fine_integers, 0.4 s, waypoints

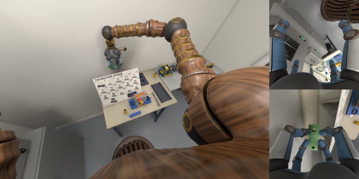R 785 -107 291, 3 0 -100, -67 74 -2, 43, tips 0 -32 177, 33 5 176, 4 31 176, -33 -6 177. L 128 528 514, 0 0 -100, 0 -100 0, 195, tips 0 110 179, 110 0 179, 0 -110 179, -110 0 179. Base. Head -22 55. Camera 105 -25 849, 53 -22 -82, -38 -93 0
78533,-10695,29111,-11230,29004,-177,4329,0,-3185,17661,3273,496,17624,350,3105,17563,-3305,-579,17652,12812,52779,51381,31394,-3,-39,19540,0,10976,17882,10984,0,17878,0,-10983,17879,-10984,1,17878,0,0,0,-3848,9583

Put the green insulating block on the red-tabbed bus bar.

69880,-14954,31164,-11444,28984,-90,2888,0,-2237,17222,1863,26,17022,-14,1777,16991,-1976,22,17032,12754,52668,51398,31406,-3,-15,19540,0,10978,17881,10986,0,17877,0,-10987,17877,-10987,1,17877,1,8,3,-3832,9588
